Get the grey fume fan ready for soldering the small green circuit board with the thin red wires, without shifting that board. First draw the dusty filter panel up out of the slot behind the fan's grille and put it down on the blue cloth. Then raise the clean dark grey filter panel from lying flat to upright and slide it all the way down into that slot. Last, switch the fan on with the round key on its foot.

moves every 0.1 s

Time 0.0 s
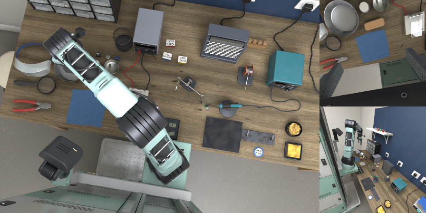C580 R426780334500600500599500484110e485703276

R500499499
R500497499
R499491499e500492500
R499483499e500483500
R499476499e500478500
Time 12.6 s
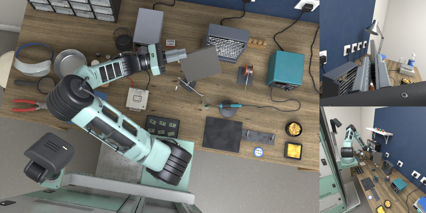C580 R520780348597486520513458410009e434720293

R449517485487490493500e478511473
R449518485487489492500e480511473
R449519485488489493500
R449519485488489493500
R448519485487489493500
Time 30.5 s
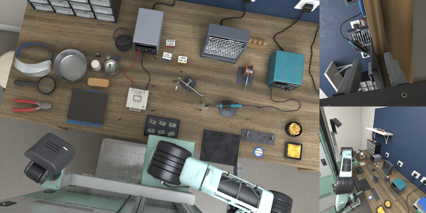C580 R586859252504500600500600500040e594777213

R500499500
hold
hold
R499500502500501500495
R500500503500500500490e502501504
R500500504e502501504
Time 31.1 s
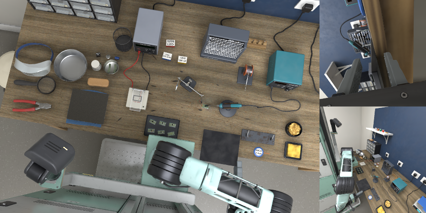C580 R586859253504500600500600500038e594777214

R500500504e502503505
Re501502503
R499500501
hold
R499500500500500500470
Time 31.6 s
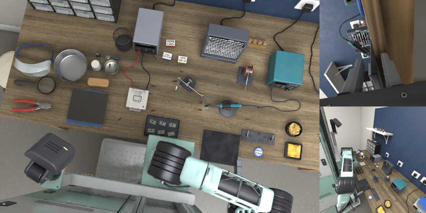C580 R586860254504500600500600500017e594777215

hold
hold
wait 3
R499497500
R499494499
R499487499499501499500
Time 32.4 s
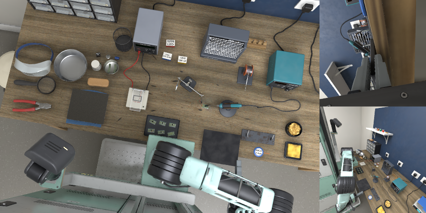C580 R586858254504500600500600500009e594776215

R499479499498502498500
R500469501496503498500
R502460504494504497500
R504453510489505497500e501435518
R506449515485505497500e497424529
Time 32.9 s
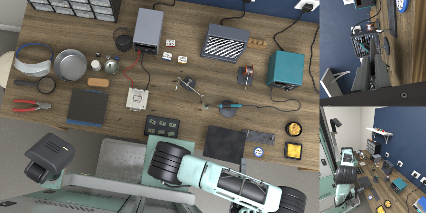C580 R587839256511513598504599486009e595754218

R508448521482504498500e490415541
R509450525480504499500e480412550
R510451529478504500500
R511451530477504500500
R511451530477504500500
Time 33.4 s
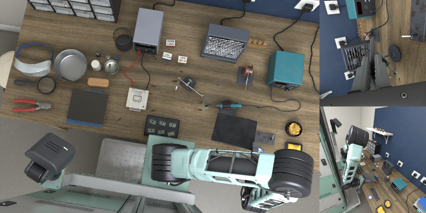C580 R593814270519549585504586449009e581708244

R510452528477504500500
R510451528477504500500
R509452528477504500500
R503457528478504500500
R496463528479504501500
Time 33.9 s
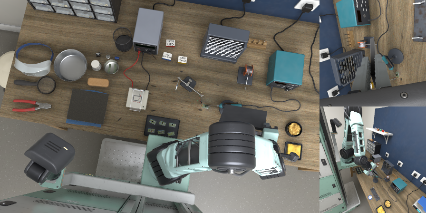C580 R596791285523578557499559419009e536677259

R488472526482504501500
R483481524485504501500
R480487522487503502500
R477490523489502502500
R473492524489503502500
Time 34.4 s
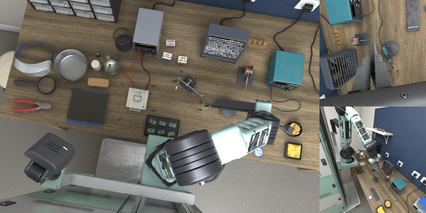C580 R586783298524591535494537407009e514673253

R469494525489503502500
R469494527490503500500
R470493531490503498500
R471491536491504496500
R474489541493504492500
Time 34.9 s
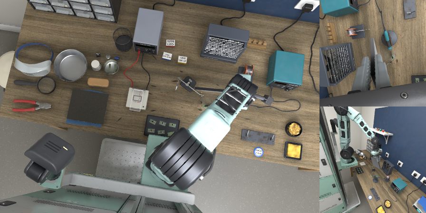C580 R571779314529594517490520403009e509672253

R478487544494504488500
R481487547495505484500
R485487548495505481500
R489488545495505478500
R491489541494504476500
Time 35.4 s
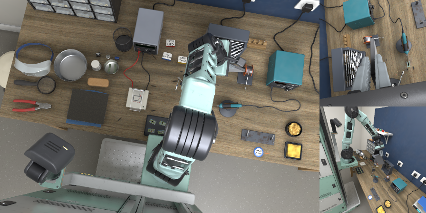C580 R562773338559581505488514402009e512674266

R493492535493504475500
R494493532492505474500e512519558
R495494530491505473500
R495494528491505473500
R494494528491505473500
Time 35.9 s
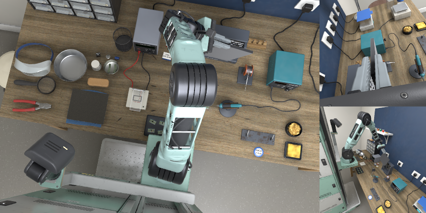C580 R559770355589545489485506401009e516684296

R494494528491505475500
R495495527492504479500
R497497526493503483500
R500500524495502488500
R502502523497502492500
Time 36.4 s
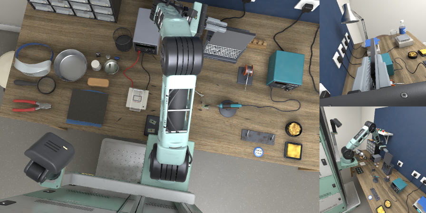C580 R557769369597514480480501402009e511701319

R503503519e502519518
R503503516e504514512
R503502510
R501501506
hold
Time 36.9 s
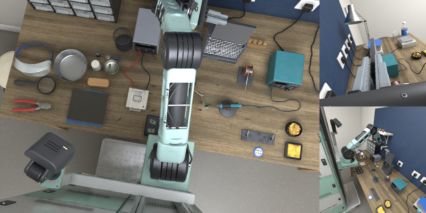C580 R558770376597512480479500402009e512707325

R499499500
hold
R499499499500500499500
hold
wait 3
R500499498
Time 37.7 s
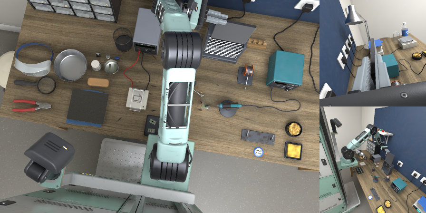C580 R558771376597511480479500402009e511708325

R500498497
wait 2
R499499499
hold
R498500499
R498501499
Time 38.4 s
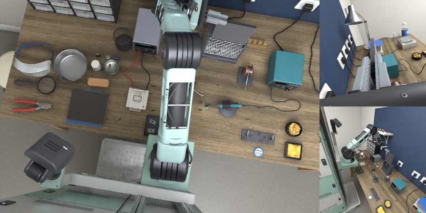C580 R558771376597512480479500402009e511707325

R497504499499499501500
R497508498
R498512498
R499514499
R499517499
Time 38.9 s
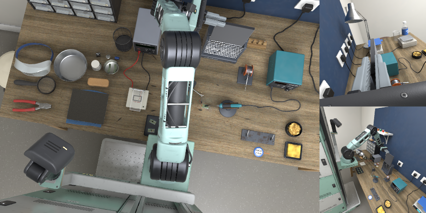C580 R557774376597511480480500402010e511709326

R499527499
R499537500
R499544500e504525517
R498549500e504529518
R498551500e503532518
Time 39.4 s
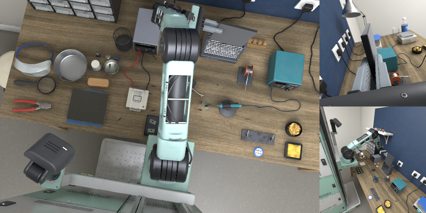C580 R558790376598509480480500402010e511718332

R497552500e501532517
R497550500e501531516
R496542499e500527513
R496530499
R496522499
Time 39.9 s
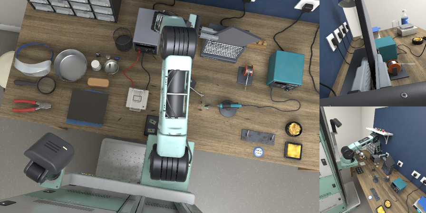C580 R558806376598509480480500402010e511731339

R498516499
R498516499500499503524
hold
hold
hold
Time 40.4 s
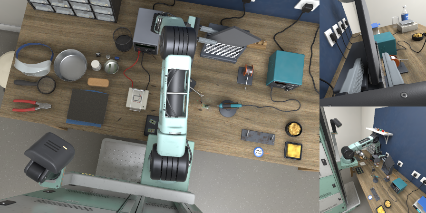C580 R557811376597512481481499402034e511734340

hold
hold
hold
hold
hold
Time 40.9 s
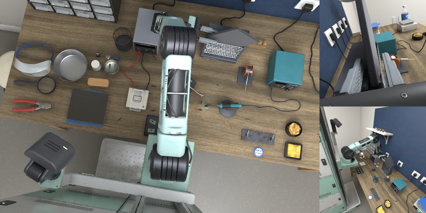C580 R557811376597512481481500402034e511733340

hold
hold
R499496499500501501503
R499492499501501503506
R500484499502500507500
